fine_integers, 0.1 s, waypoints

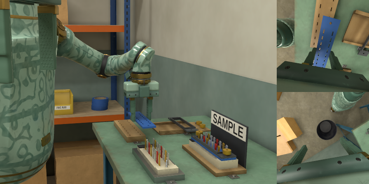R 340 -482 337, 0 0 -100, 0 100 0, 110. L 376 273 81, 0 0 -100, 92 40 0, 43. Base. Camera 528 -878 384, -14 97 -18, 99 14 1
34041,-48211,33718,-1,-31413,19,11000,37599,27288,8133,17271,26237,69,4338,0,0,0

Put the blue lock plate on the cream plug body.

34064,-48261,33682,0,-31417,0,11000,38543,22061,8101,17320,26250,33,3332,-2,3,-4
